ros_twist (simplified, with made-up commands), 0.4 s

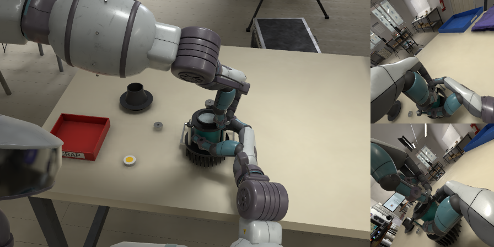R 694 -242 70, 57 80 -20, 82 -58 2, 58, tips 26 18 153, 31 95 154, 6 96 154. L 669 -279 143, 0 0 -100, -90 43 0, 8, tips 21 -38 153, 23 -78 154, 8 -55 80. Base. Camera -39 -234 746, 75 5 -66, 7 -100 0

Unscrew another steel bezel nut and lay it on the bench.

right_twist: {linear: {x: 0.000, y: 0.000, z: 0.000}, angular: {x: 0.00, y: 0.00, z: 0.00}}
right_gripper: {position: 0.043}
right_thumb: {thumb_x: 0.000, thumb_y: 0.000, thumb_z: 0.000}
right_index: {index_x: 0.000, index_y: 0.000, index_z: 0.000}
right_middle: {middle_x: 0.000, middle_y: 0.000, middle_z: 0.000}
left_twist: {linear: {x: 0.035, y: 0.017, z: 0.086}, angular: {x: 0.00, y: -0.01, z: -0.17}}
left_gripper: {position: 0.000}
left_thumb: {thumb_x: 0.001, thumb_y: -0.001, thumb_z: 0.001}
left_index: {index_x: 0.000, index_y: 0.000, index_z: 0.000}
left_middle: {middle_x: 0.000, middle_y: 0.000, middle_z: 0.003}
cmd_vel: {linear: {x: 0.000, y: 0.000}, angular: {z: 0.000}}
